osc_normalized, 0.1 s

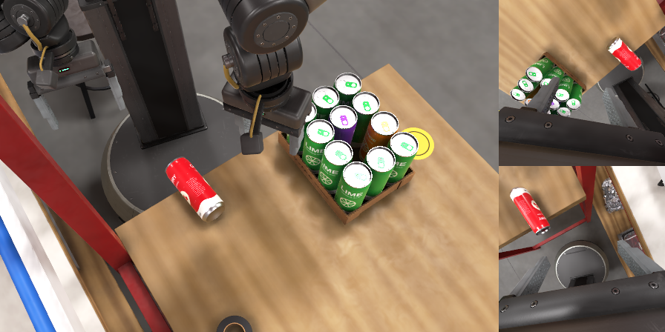R 271 -130 983, 32 0 -95, 0 -100 0, 110. L 480 139 1080, 1 4 -100, -70 -71 -3, 71. Camera 834 7 1754, -42 12 -90, 33 94 -3

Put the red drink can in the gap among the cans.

[0.000, 0.000, 0.000, 0.000, 0.000, 0.000, -1.00, -0.023, -0.024, -0.041, 0.028, -0.011, -0.105, -0.46]
